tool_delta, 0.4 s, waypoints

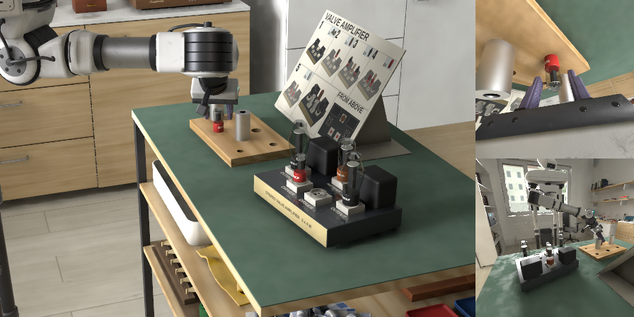R -51 707 1870, 6 83 56, -100 0 10, 48. Base. Camera 773, 0 41 91, 100 0 0

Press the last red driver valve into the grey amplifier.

R501500506500500500460 B500500500
